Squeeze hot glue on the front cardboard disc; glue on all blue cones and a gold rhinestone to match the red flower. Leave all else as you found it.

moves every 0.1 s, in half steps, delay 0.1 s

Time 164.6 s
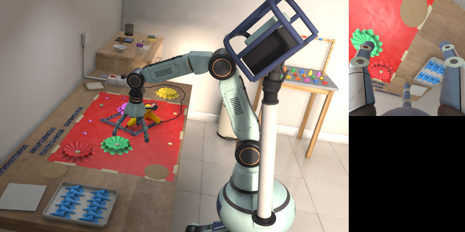C527 R480693573501600500483500402142t500418647i571541647m429541647e558598555

hold
B500502501
B501508503
B501516506
B502524508
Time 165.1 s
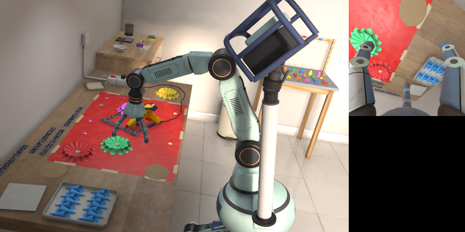C527 R479693569501600500483500401142t500418647i571541647m429541647e558598551

B502529510
B502530511
B502531511
B502528510
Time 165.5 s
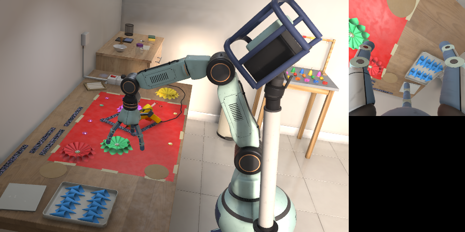C527 R475693552501600500487500401142t500418647i571541647m429541647e554598537

B502524509
B501518507
B501510504
hold
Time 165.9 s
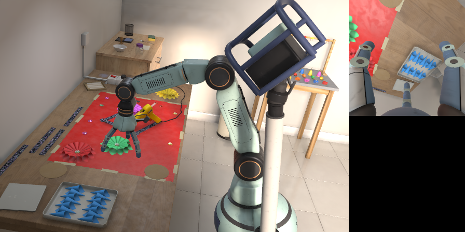C527 R473693541501600500489500401142t500418647i571541647m429541647e552598528

hold
hold
hold
hold
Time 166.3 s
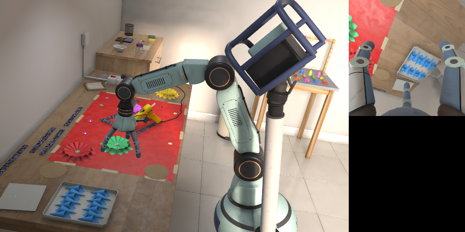C527 R473693542501600500489500401142t500418647i571541647m429541647e552598529

hold
R507506505500514500500t500504500i496498500m504498500
R513512511500534500500t500512500i490494500m510494500
R520520519500562500500i490494500m510494500
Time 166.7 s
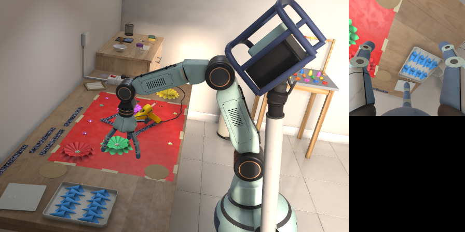C527 R474694543501600500477500403138t500423647i567538647m433538647e553598529

R529526524500588500500t500510499i491495499m509495499
R531528525500600500500t500507500i491495500m509495500
R529528524500604500500t500506500i490495500m510495500
R528526522500606500500t500505500i490494500m510494500
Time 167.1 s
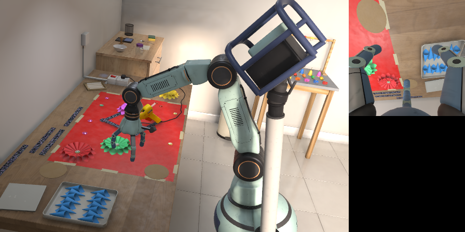C527 R480700548500600500418500443112t500434647i555532647m445532647e555597530

R526522521500604500500t500506500i490494500m510494500
R524522520500604500500t500507500i490494500m510494500
R524522520500604500500t500508500i490494500m510494500
R522522520500602500500t500508500i490494500m510494500
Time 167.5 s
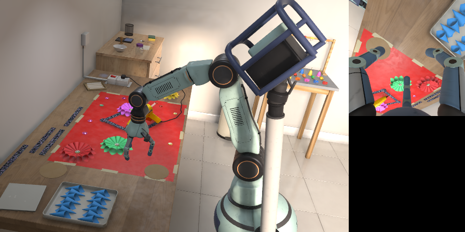C527 R486705553500600500402500519089t500442647i543525647m457525647e557596531

R523522518500602500500t500509500i490494500m510494500
R523522518500604500500t500509500i490494500m510494500
R525520519500606500500t500509500i489494500m511494500
R524520520500604500500t500512500i489494500m511494500
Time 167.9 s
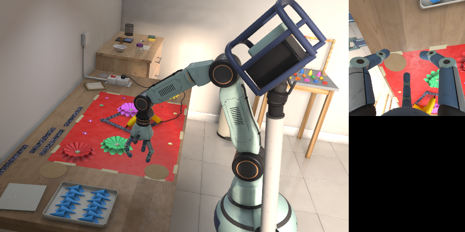C527 R491710557500600500444500583064t500453647i532518647m468518647e557596532

R524522520500606500500t500512500i495497500m505497500
R524524520500604500500t500512500i495497500m505497500
R524524520500606500500t500512500
R526524521500604500500t500502499i494497498m506497498
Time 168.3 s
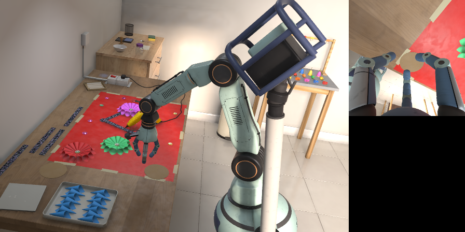C527 R497715562500600500521500598044t500467647i525514647m475514647e557596533

R527526524500602500500t500504500i499499500m501499500
R533528526500604500500t500503499i497498499m503498499
R531528525500596500500t500507499i494497498m506497498
R522522520500568500500t500501500i499500500m501500500
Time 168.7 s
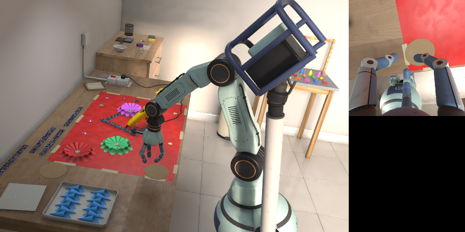C527 R503721567500600500583500556035t500472646i521512646m479512646e557597536

R515514512502540501500t500501501i503501501m498502501
R507506505502518501500
R502500501
Ri501501500
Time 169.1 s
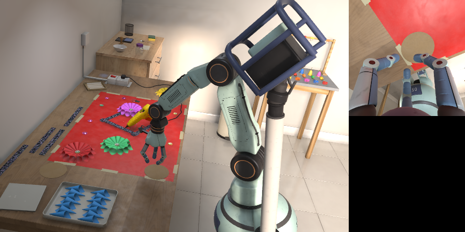C527 R505723569500600500592500540037t500473647i523513647m477514647e556597536

Rm499500500
Rt500507500i494497500m505496500
R495506496500494500500t500513500i490494500m510493500
R483510489500486500500t500513500i490494500m511494500
R455510471501458503500t500503499i497498499m504498499
R430508455501430507500t500506497i492496496m508496496
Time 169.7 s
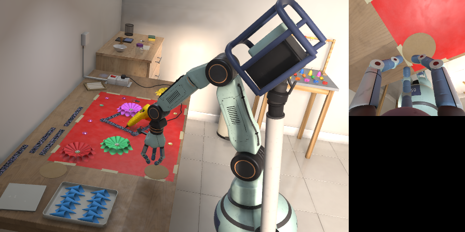C527 R502724567500600500588500548016t500485647i515508647m486508647e554598536

R421506445503412508500t500502499i498499499m502499499
R421502445505402509500t500506498i494497498m506497498
R426500449507402509500t500507498i493496497m507496497
R430500453509402510500t500507497i492495496m509495496
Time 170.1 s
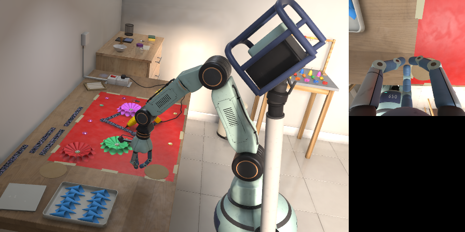C527 R485725555494600501538501592007t500489645i510506645m490506645e547602534

R432500456512400509500
R435500457512402509500t500496502i504502502m496502502
R437500458512404507500t500495503i504503504m495503504
R439500458516404509500m495503503
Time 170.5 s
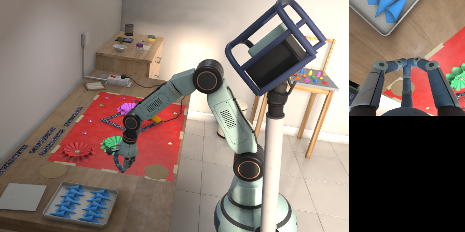C527 R470726545486599502464493593002t500491645i508504644m493504644e541605531

R439500458518404509500
R437500458519402507500
R437500458521404506500
R436500455523402507500
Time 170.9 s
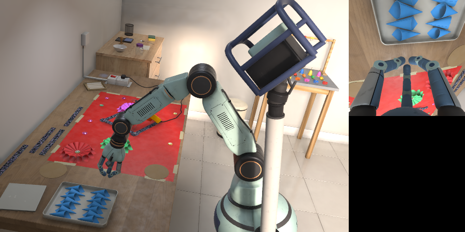C527 R456725536479598503412480543010t500487647i511507647m489507647e535609528

R434502454523404507500
R432502454525406508500
R426500449529406507500
R422502447529408507500
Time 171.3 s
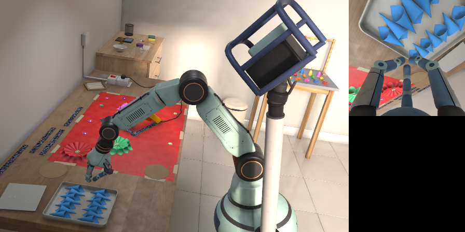C527 R441726526472596503408475469010t500487647i511507647m489507647e528616524

R423512450527418507500
R433520456524432505500
R458520470514458503500
R485514490504484501500
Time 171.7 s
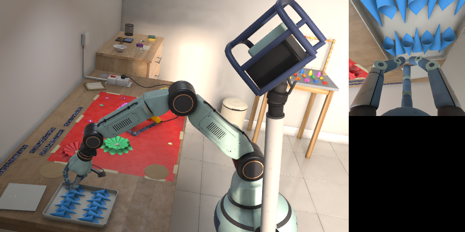C527 R425729516467594504441483421010t500487647i511507647m489507647e520625520

R496506499501496503500
R500502500
hold
hold
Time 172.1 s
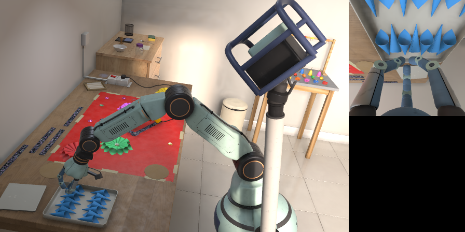C527 R424730515466594504444483419010t500487647i511507647m489507647e520626519

R503508503500502500500
R507514505
R509514506500502500500
R507514505
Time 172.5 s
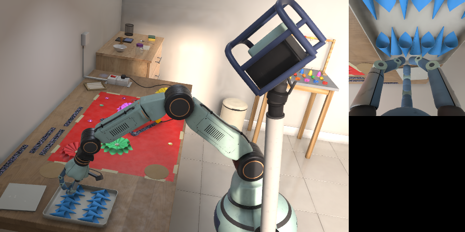C527 R425732516466594504443483419010t500487647i511507647m489507647e520626520

R503518503500502500500
R502522501
R507514499
R513504499
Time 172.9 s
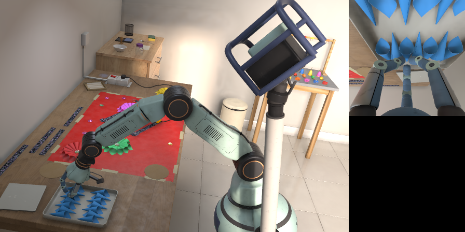C527 R426736516466594504442483420010t500487647i511507647m489507647e519627520

R518498498
R520498497
R523500496
R523500496
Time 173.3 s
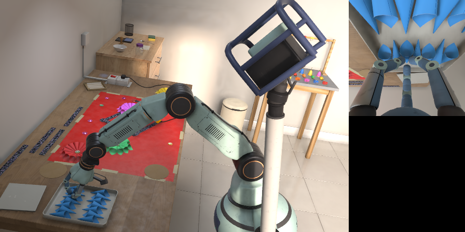C527 R431736516466594505443483420010t500487647i511507647m489507647e521624519

R519500497
R513502499
hold
hold
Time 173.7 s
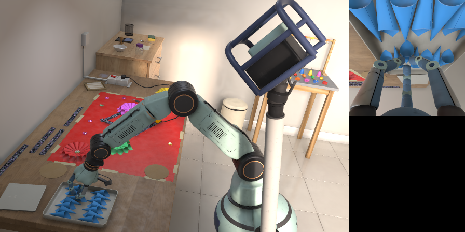C527 R434736515466594504443483420010t500487647i511507647m489507647e523622519

hold
hold
hold
hold
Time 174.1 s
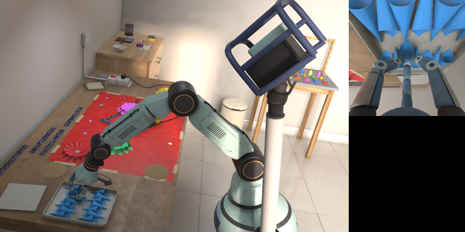C527 R434736515466594504443483420010t500487647i511507647m489507647e523622519

hold
R500494500t500488500i510505500m490505500
R500488500499502497500t500486500i512507500m488507500
R494480500497508486500m489506500
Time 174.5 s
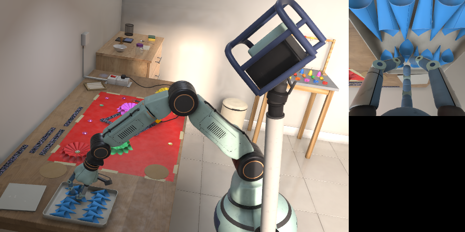C527 R434735515467594504442483420024t500479647i517510647m483510647e523622519

R489478500495512474500
R490488498495508481500t500498500i503501500
R494502498499504493500
hold
